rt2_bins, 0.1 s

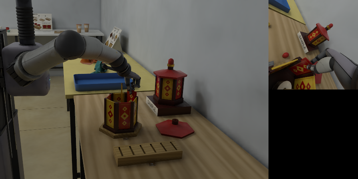R 499 -25 170, 6 4 -100, 83 55 7, 0, tips 13 32 105, 14 44 106, 5 37 57, -8 35 50. Base. Camera 343 -1185 564, 13 94 -31, 99 -13 4

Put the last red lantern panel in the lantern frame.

0 128 128 125 128 128 128 255 128 128 128 128 128 128 128 128 128 128 128 128 128 128 128
